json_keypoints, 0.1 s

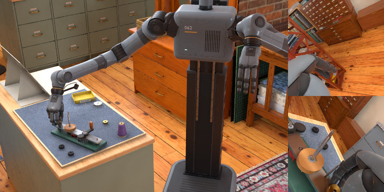R 413 -668 71, 0 0 -100, 100 4 0, 21, tips 18 28 124, 25 65 124, 6 65 124, -13 42 57. L 564 218 442, 0 1 -100, -100 1 0, 96, tips 17 13 122, 29 -106 123, 6 -107 125, -18 -107 121. Base. Camera 1977 252 1094, -85 -26 -45, -27 96 -3
{"right": {"points": [413.9, -668.5, 191.4, 393.1, -668.7, 71.5, 433.6, -667.2, 71.3], "thumb": [18.1, 27.5, 123.7], "index": [25.1, 64.6, 124.2], "middle": [5.6, 64.6, 124.5], "ring": [-13.5, 41.9, 57.2]}, "left": {"points": [564.0, 217.3, 562.0, 505.8, 218.8, 442.1, 621.8, 217.9, 442.0], "thumb": [16.9, 12.7, 121.9], "index": [29.1, -106.0, 123.5], "middle": [5.6, -106.9, 124.6], "ring": [-18.0, -107.0, 121.0]}, "base": [0.0, 0.0, 0.000]}

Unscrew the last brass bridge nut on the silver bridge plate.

{"right": {"points": [415.2, -667.9, 189.8, 393.9, -661.6, 70.0, 435.3, -673.1, 69.7], "thumb": [17.8, 27.4, 123.4], "index": [25.1, 66.0, 124.1], "middle": [5.6, 67.1, 124.4], "ring": [-13.5, 41.4, 57.9]}, "left": {"points": [564.6, 216.7, 561.9, 506.4, 218.3, 442.1, 622.4, 217.4, 441.8]}}
